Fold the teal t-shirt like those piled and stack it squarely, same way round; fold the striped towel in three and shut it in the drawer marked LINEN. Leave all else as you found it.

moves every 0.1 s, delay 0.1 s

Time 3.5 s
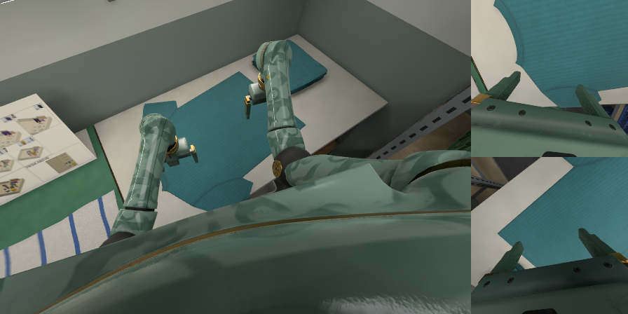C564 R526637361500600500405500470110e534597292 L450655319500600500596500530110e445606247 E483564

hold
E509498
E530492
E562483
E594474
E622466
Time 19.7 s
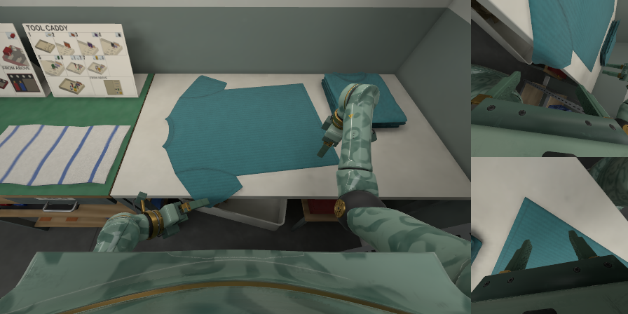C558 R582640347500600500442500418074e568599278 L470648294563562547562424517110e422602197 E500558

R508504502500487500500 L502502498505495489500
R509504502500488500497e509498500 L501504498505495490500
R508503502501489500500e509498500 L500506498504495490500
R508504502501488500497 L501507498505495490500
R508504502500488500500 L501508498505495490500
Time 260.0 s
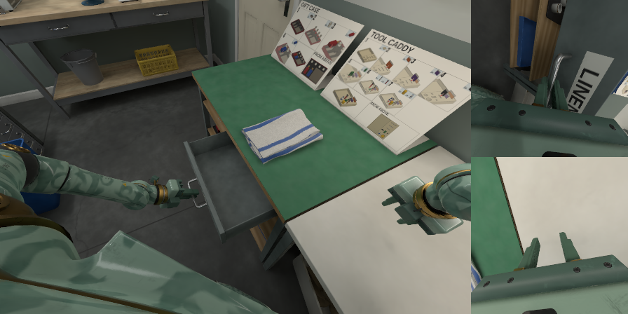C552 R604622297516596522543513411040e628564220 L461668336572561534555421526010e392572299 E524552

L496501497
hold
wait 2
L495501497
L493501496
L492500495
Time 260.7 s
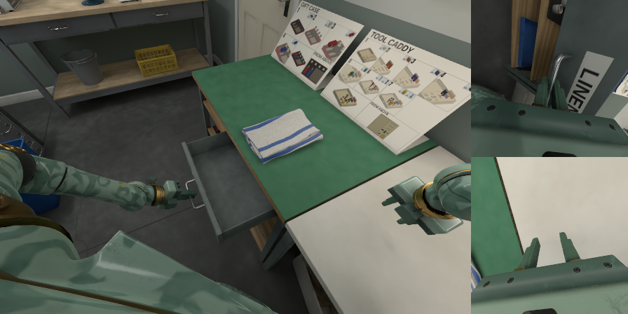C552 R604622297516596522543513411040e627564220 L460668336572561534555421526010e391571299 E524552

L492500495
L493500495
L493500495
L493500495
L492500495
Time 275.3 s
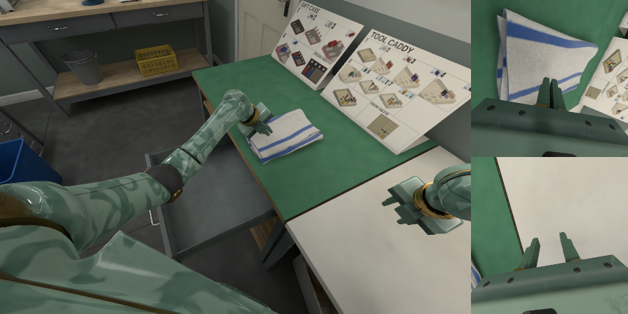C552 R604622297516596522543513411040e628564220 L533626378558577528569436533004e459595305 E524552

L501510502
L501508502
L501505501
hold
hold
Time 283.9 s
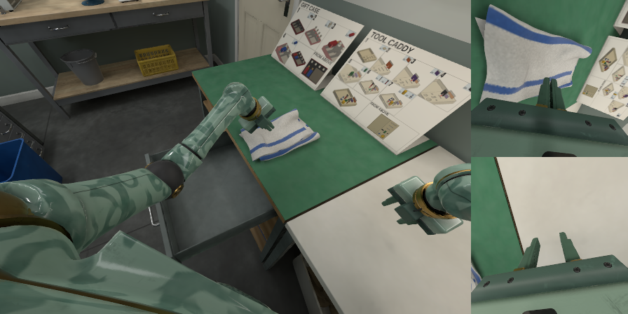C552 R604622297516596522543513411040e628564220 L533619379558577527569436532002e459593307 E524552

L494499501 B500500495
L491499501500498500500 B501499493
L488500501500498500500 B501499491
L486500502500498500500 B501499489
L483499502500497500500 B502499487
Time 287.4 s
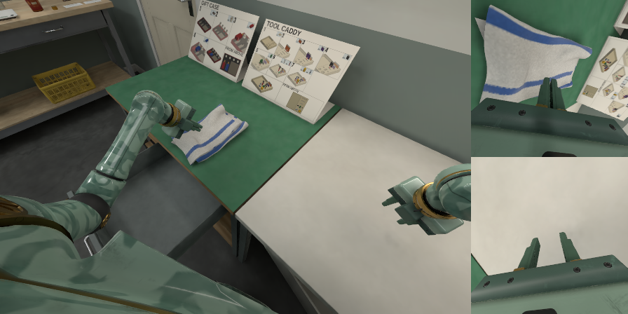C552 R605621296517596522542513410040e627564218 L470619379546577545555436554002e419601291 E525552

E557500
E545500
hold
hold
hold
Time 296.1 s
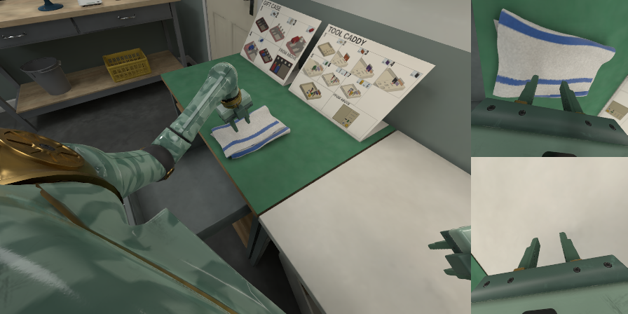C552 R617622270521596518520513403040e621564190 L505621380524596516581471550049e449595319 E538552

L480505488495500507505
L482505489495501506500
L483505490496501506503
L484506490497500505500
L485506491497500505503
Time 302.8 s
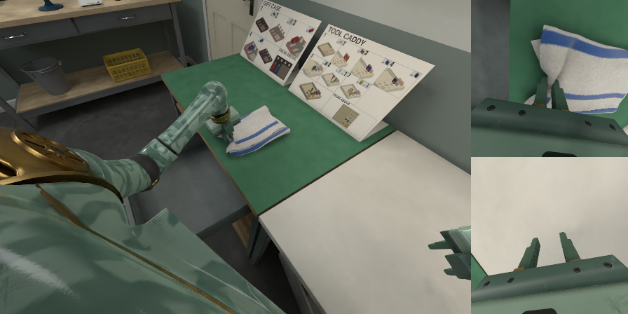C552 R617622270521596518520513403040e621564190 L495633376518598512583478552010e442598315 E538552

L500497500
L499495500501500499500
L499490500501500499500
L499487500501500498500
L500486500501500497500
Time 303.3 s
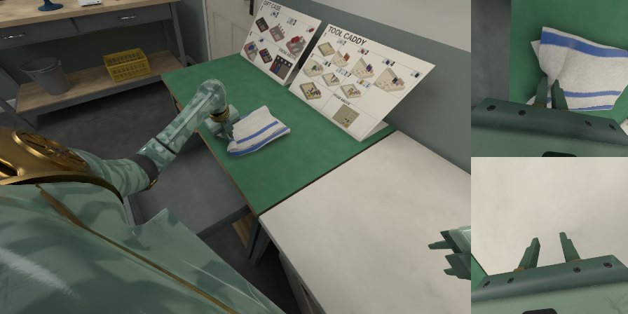C552 R617621270521596518520513403040e621564190 L495631376520597512582476551009e441598315 E538552

L499485499502500496500
L498483499503500496500
L498482498503500495500
L497483498503500495500
L496484497503500495500
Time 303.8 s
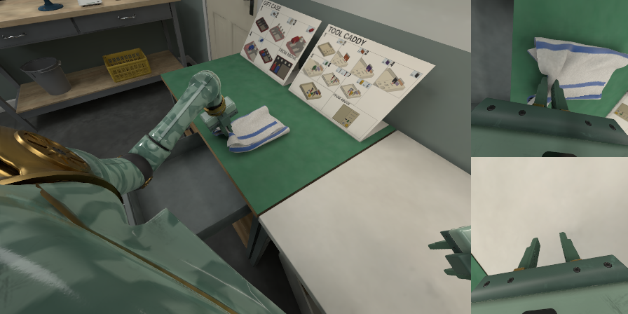C552 R617621270521596518520513403040e621564190 L494621375528595517580467550009e436597314 E538552

L496485497502500495500
L497486497502500496500e495501496
L497488497502500497500
L498493498
hold
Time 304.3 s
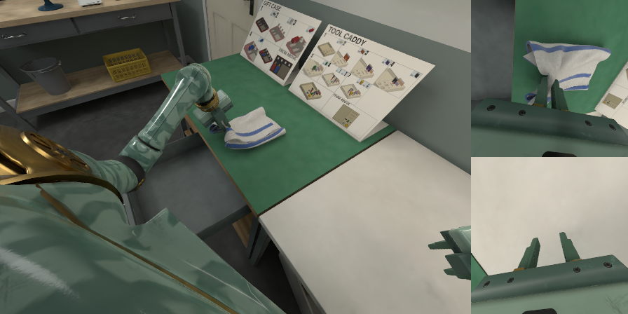C552 R617622270521596518520513403040e621564190 L493614374534592521578460549009e433597313 E538552

hold
hold
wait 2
L500496499501500499500
L499492499501500498500
L499489499501500498500
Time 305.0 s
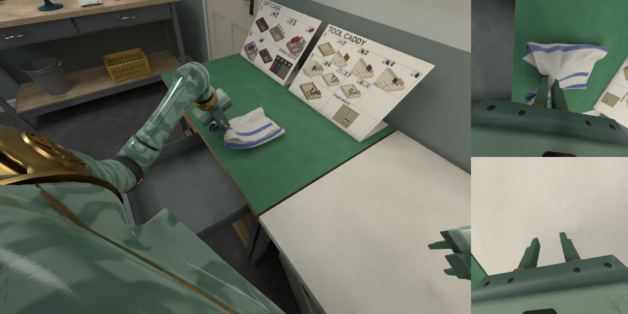C552 R617622270521596518520513403040e621564190 L493613373535591521577459548009e432597313 E538552

L499488499502500498500
L498487499502500497500
L497486498502500497500
L497485498502500497500
L497484498501500497500e496498501
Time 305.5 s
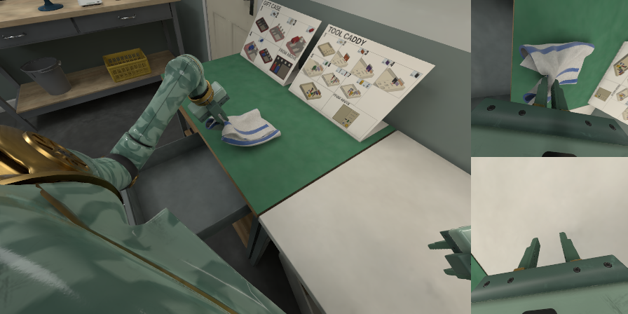C552 R617622270521596518520513403040e621564190 L492606373539589524576454547009e429595313 E538552

L496483497501500497500
L495483497502500497500
L495483497502500496500
L495482496502500496500
L494482496503500497500e493497500
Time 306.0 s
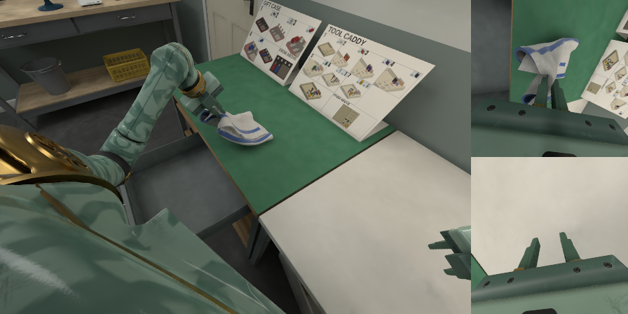C552 R617622270521596518520513403040e621564190 L489596371545585527572448545009e424593314 E538552

L493481496502500496500e493497500
L492480496502500496500e491495500
L491480495502500496500e489494499
L490480493502500496500e488495497
L489481493503500496500e488495497
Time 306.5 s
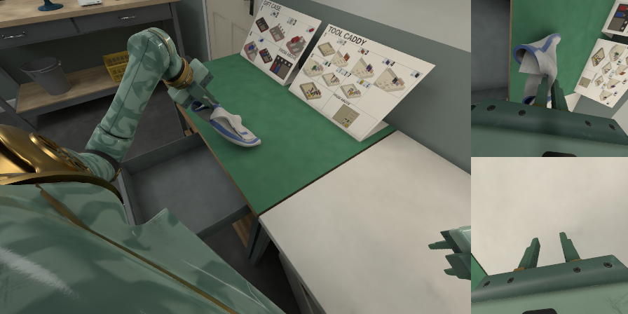C552 R617621270521596518520513403040e621564190 L484585368550581531568441543009e419590314 E538552

L488483493503500496500e489497495
L488484493502500496500e491498495
L488487493502500497500e492499494
L489490493502500498500e493500493
L489492493501500498500e493500493
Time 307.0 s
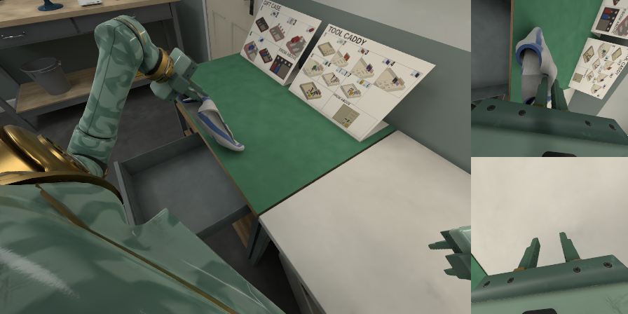C552 R617621270521596518520513403040e621564190 L478577364555576535565435540008e413589310 E538552

L489494493e492499493
L489495493500500499500e493499493
L489495493501500499500
L490496493501500499500
L491497494
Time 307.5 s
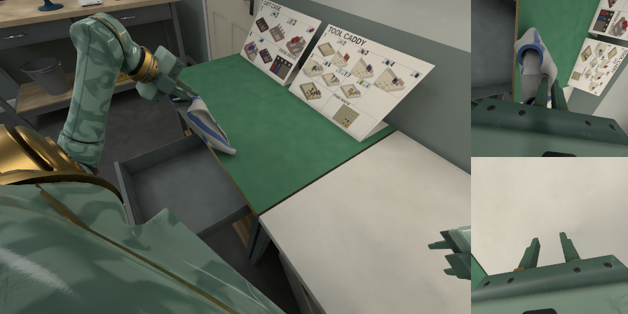C552 R617622270521596518520513403040e621564190 L472575361556575535563433539008e409589306 E538552

L491498495500500499500
L492498495
hold
L499499499
hold
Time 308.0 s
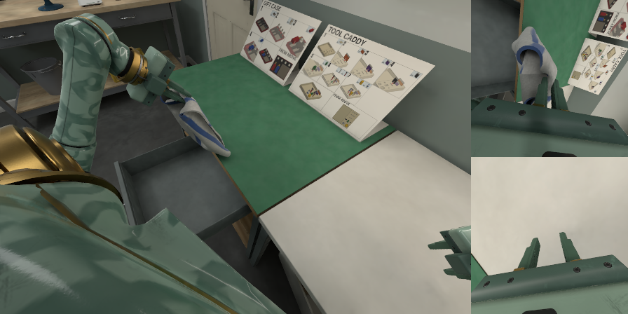C552 R617622270521596518520513403040e621564190 L469574359557574535563433539008e407589304 E538552

hold
L500499500501500499500
hold
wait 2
L499500499500500500500
L495500497
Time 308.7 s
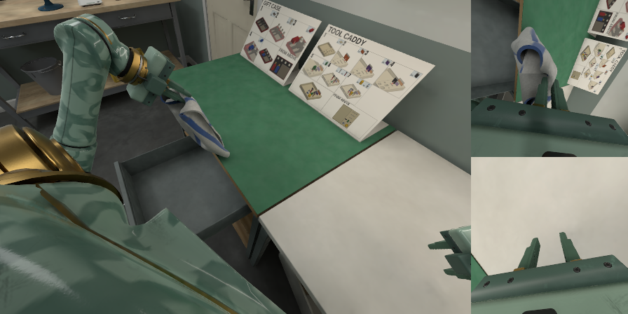C552 R617622270521596518520513403040e621564190 L469574359557574536563433539008e408589304 E538552

L491500496500500501500
L489500495
L488499494499500501500e495499495
L488500494
L487501494499500502500
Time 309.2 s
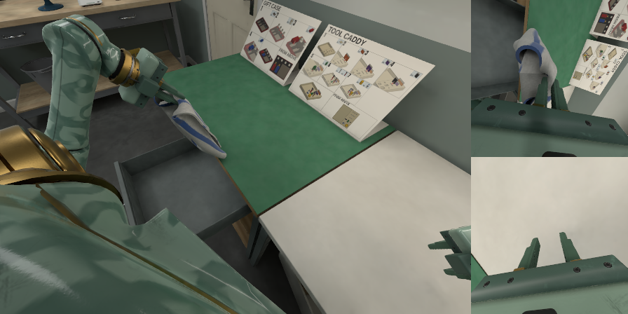C552 R617622270521596518520513403040e621564190 L464574357556575535564434540008e405589300 E538552

L488501494499500502500
L489501494499500502500
L492502495499500502500
L494503497499500502500
L497504499498500502500
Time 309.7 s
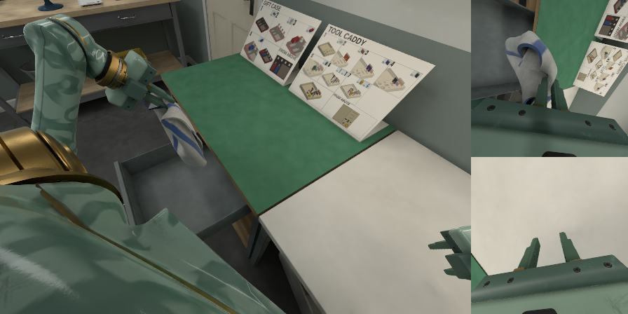C552 R617621270521596518520513403040e621564190 L458576354553578534566437541008e401588297 E538552

L499506499498500503500
L500509498498500503500
L501512498498500503500e503504498
L501514499498500503500e505507498
L502516499498500503500e505507496
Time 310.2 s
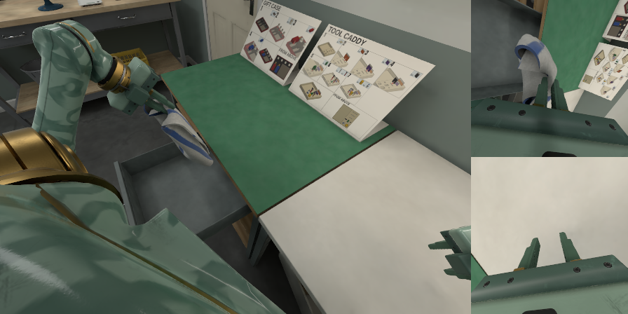C552 R617621270521596518520513403040e621564190 L458581353549582530569442543008e402589296 E538552

L503518498498500503500e506508495
L503518498499500503500
L504518499499500503500
L504516500498500503500
L504515500
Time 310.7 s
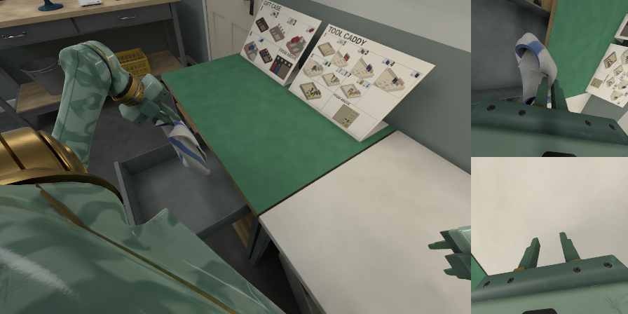C552 R617622270521596518520513403040e621564190 L460591353544585528573448545008e405593293 E538552

L504512499499500501500
L503506499500500501500e506506499
L501502499
hold
hold
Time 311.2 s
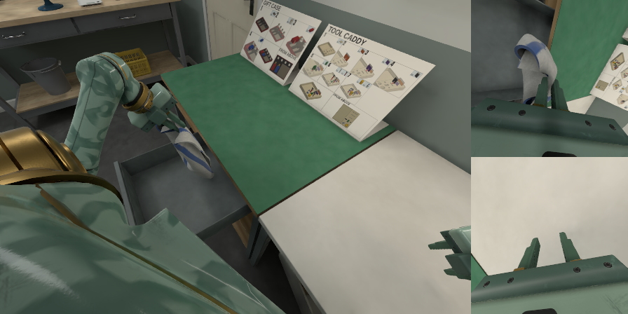C552 R617621270521596518520513403040e621564190 L462595353543586527573449545008e407596292 E538552

hold
hold
hold
hold
hold
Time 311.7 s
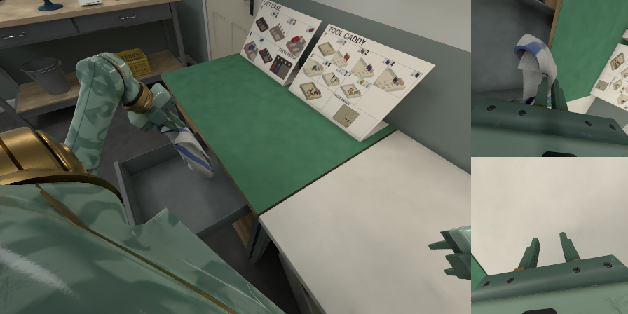C552 R617621270521596518520513403040e621564190 L462595353543586527573449545008e407596292 E538552

hold
hold
hold
hold
hold
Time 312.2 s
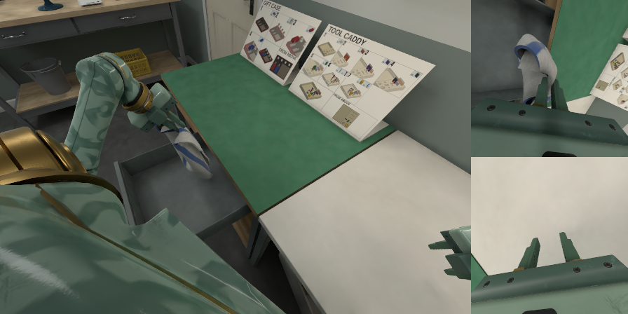C552 R617621270521596518520513403040e621564190 L462595353543586527573449545008e408596292 E538552

hold
hold
hold
hold
hold
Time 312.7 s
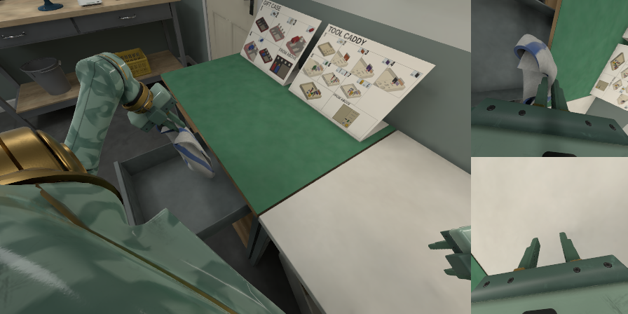C552 R617621270521596518520513403040e621564190 L462595353543586527573449545008e407596292 E538552

hold
hold
hold
hold
hold
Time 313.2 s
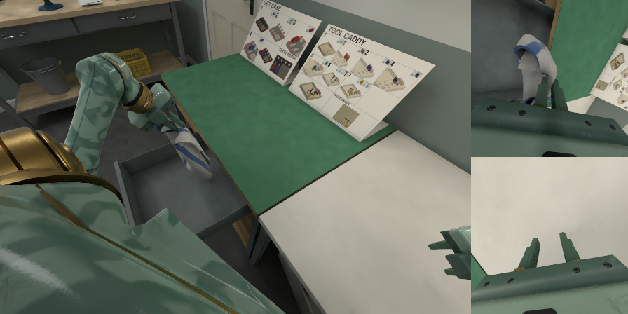C552 R617621270521596518520513403040e621564190 L462595353543586527573449545008e408596292 E538552

hold
hold
hold
hold
hold
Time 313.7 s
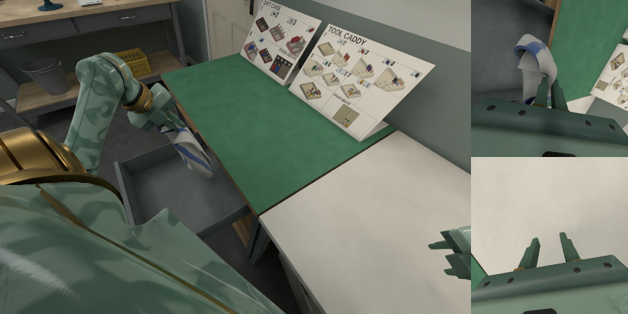C552 R617621270521596518520513403040e621564190 L462595353543586527573449545008e407596292 E538552

hold
hold
hold
hold
hold
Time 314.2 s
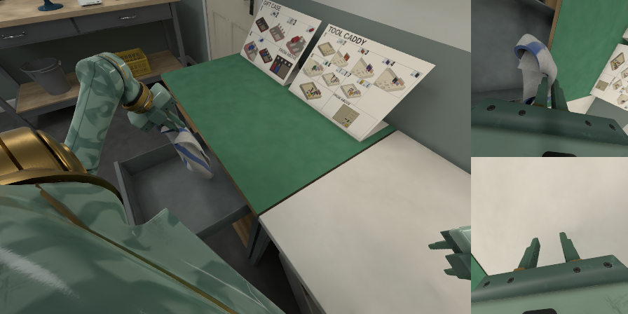C552 R617621270521596518520513403040e621564190 L462595353543586527573449545008e407596292 E538552

hold
hold
hold
hold
hold
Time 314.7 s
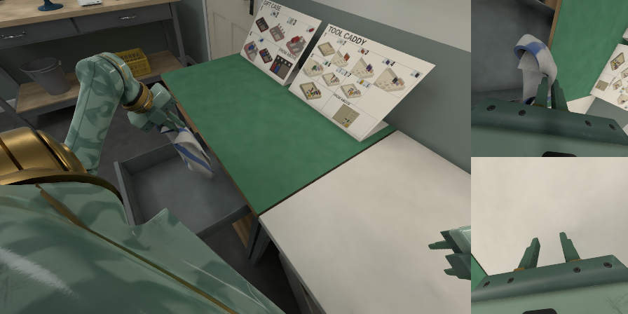C552 R617621270521596518520513403040e621564190 L462595353543586527573449545008e407596292 E538552

L503500502
L507500504499500501500
L509500505
L509501504
L510501504500500501500
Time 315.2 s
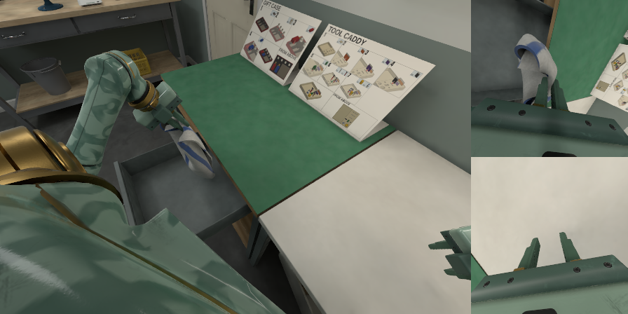C552 R617621270521596518520513403040e621564190 L465596355542587526574451546008e408594295 E538552

L510501505
L510502505499500501500e508501508
L509504504e509502507
L509504504500500501500
L509504504500500501500
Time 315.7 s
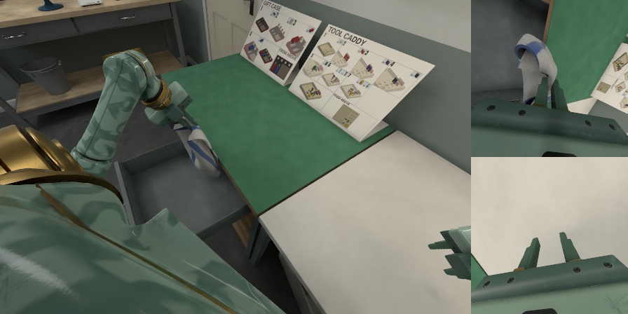C552 R617622270521596518520513403040e621564190 L471598358540588525575453546008e412595300 E538552

L508505504499500501500
L507506503499500501500
L505506502499500501500
L503507501499500501500
L502509500499500501500
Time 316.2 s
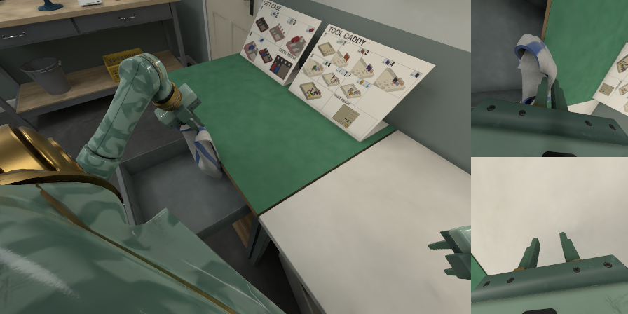C552 R617621270521596518520513403040e621564190 L474601359539589523576455547008e414595302 E538552

L501512500499500502500e508507496
L501514500499500502500
L500516500499500502500
L500518500499500502500
L500518499499500502500e510509491
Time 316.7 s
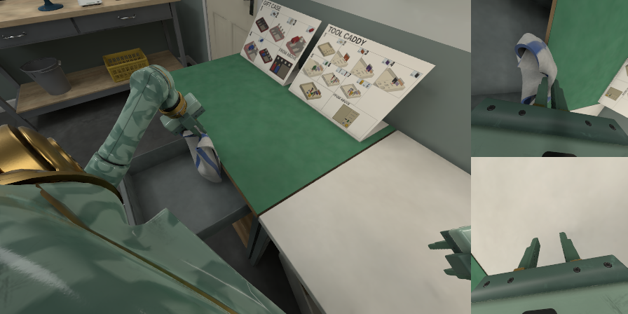C552 R617622270521596518520513403040e621564190 L475610360536591521577458548008e419600299 E538552

L498517498499500503500e508509491
L496516497499500503500e504506492
L494516495498500503500e501505491
L491516493498500503500e500504489
L489516492498499504500e499504487
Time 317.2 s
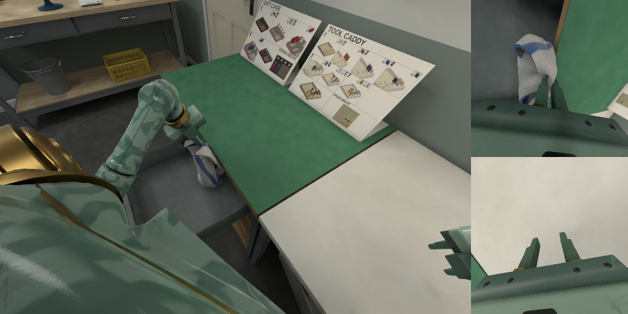C552 R617621270521596518520513403040e621564190 L472619358531593519579464549008e421603293 E538552

L489516492498500504500
L488517492498500503500
L487517491498500504500
L486517490498500504500
L485518489497500504500e499504486
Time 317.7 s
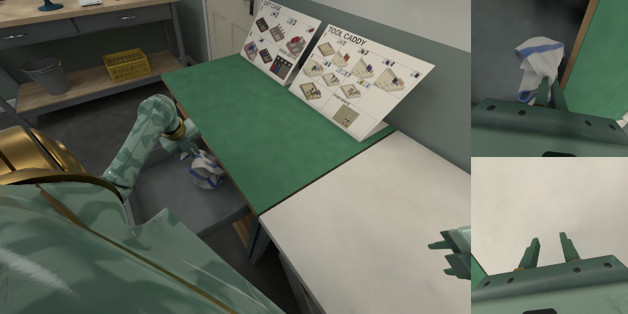C552 R617622270521596518520513403040e621564190 L465629353525596515581471550008e420605286 E538552

L484518489497500505500
L483518488497500505500
L483518488497500504500
L482518488498500504500
L483518488498500505500
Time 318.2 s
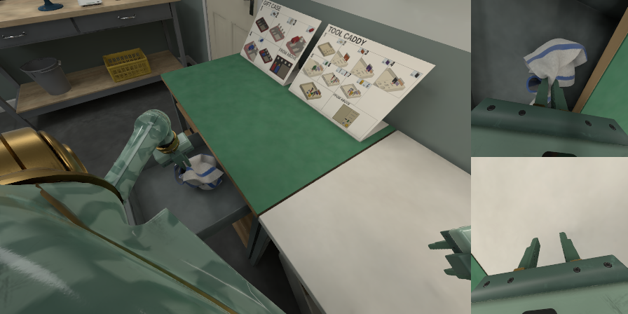C552 R617621270521596518520513403040e621564190 L457638347518598511583479551008e418606279 E538552

L483517488497500505500e499501486
L484516489497500504500
L483516489497500504500
L483516489498500505500
L484516489498500505500
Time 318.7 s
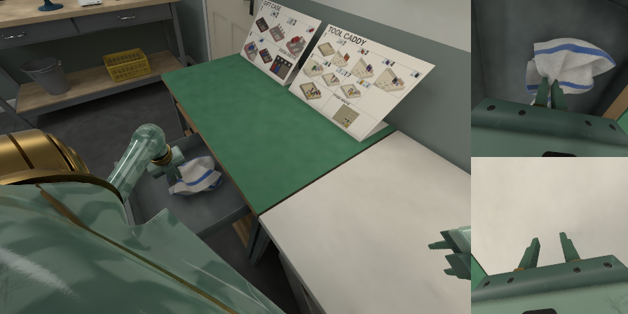C552 R617622270521596518520513403040e621564190 L447649341509599506585489552008e417606270 E538552

L485515489497500504500
L485514490497500504500
L486513490498500504500
L487511491498500504500
L488510492498500504500e501500494
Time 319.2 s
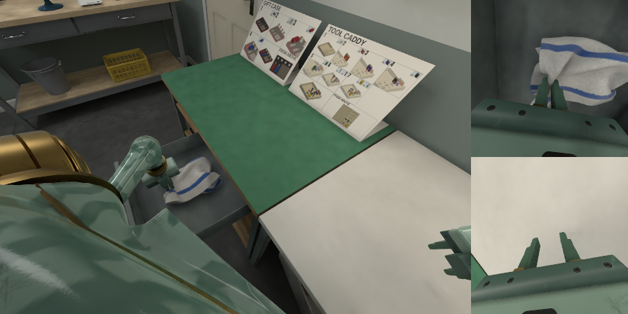C552 R617622270521596518520513403040e621564190 L440656336503600502585497552008e415605266 E538552

L489509493498500503500
L491508493498500503500
L491508494498500503500
L492507494498500503500
L493506495498500503500
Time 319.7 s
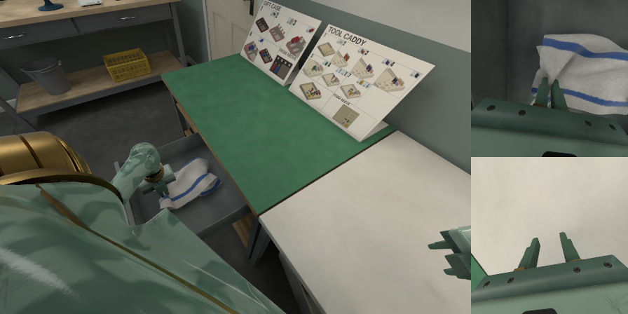C552 R617622270521596518520513403040e621564190 L434661332497600498585503552008e415605264 E538552

L494505496499500503500
L495504496499500502500
L497502497
hold
L499500500
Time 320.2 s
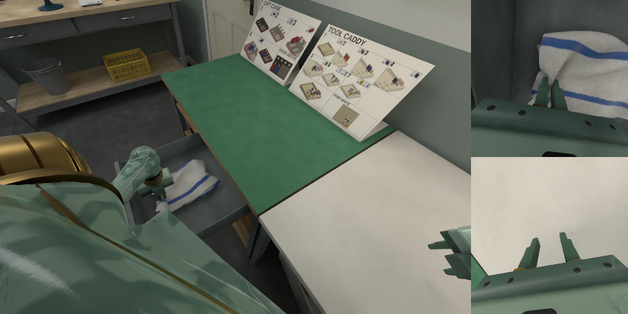C552 R617622270521596518520513403040e621564190 L432663331494600496585507552008e414605263 E538552

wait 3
L499500499500499501500
L498500497
L497500496499499501500
L497500496499499501500
L497500496499499502500
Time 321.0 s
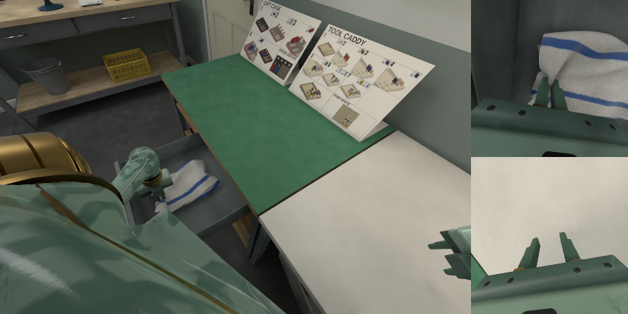C552 R617622270521596518520513403040e621564190 L431664330493600496584508553008e414604262 E538552

L496500495499499502500
L496500494499499501500
L496500494499498501500
L496500495499498502500
L495500495499499502500
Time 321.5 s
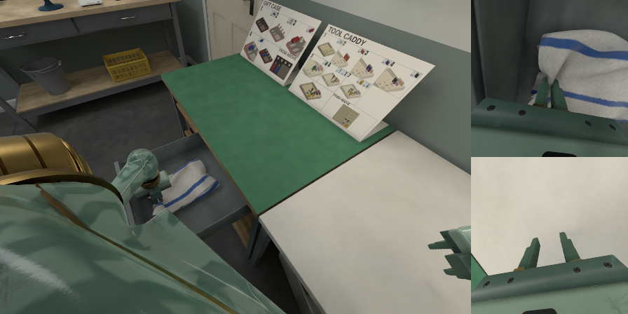C552 R617622270521596518520513403040e621564190 L429664327491599494582511556008e414604260 E538552

L496500495499499501500
L496500495499498501500
L496501495499498502500
L497501496499499502500
L497500496499499501500
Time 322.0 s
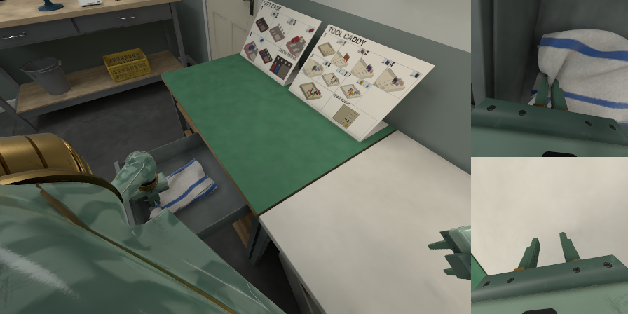C552 R617622270521596518520513403040e621564190 L427664324488599492581514557008e413604259 E538552

L497500496499499501500
hold
hold
hold
L500501500500500500517
